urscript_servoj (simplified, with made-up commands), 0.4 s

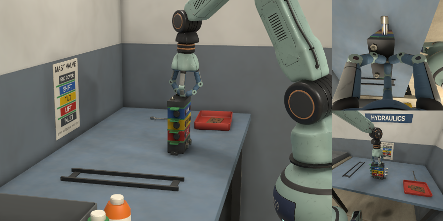R joints 60 13 104 11 56 167, 231 -396 182, 2 -4 -100, -61 79 -4, 7, tips 0 -12 132, 10 6 132, -10 6 132. Torso joints 199. Base. Camera 583 1232 505, -17 -96 -22, -98 17 0
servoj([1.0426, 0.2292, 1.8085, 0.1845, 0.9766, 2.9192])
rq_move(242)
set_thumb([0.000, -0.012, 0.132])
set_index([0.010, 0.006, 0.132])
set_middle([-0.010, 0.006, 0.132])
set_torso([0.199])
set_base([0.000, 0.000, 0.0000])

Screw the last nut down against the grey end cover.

servoj([1.0409, 0.2302, 1.8096, 0.1816, 0.9745, 2.9266])
rq_move(224)
set_thumb([0.000, -0.017, 0.132])
set_index([0.014, 0.008, 0.132])
set_middle([-0.015, 0.009, 0.132])
